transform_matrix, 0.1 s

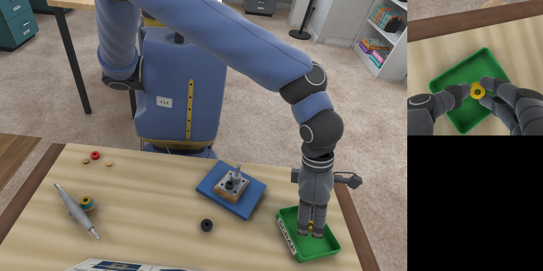R 701 366 69, 23 22 -95, 91 -41 12, 12, tips 0 -18 176, 15 16 178, -15 17 178. Camera 1000 58 625, -72 6 -69, 0 100 8
matrix: 0.358 0.906 0.227 0.701 0.888 -0.406 0.219 0.366 0.290 0.124 -0.949 0.069; gripper: 0.012; thumb: 0.000 -0.018 0.176; index: 0.015 0.016 0.178; middle: -0.015 0.017 0.178

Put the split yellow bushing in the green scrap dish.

matrix: 0.358 0.906 0.227 0.700 0.887 -0.406 0.218 0.366 0.290 0.123 -0.949 0.054; gripper: 0.000; thumb: 0.000 -0.007 0.172; index: 0.015 0.008 0.175; middle: -0.015 0.007 0.175
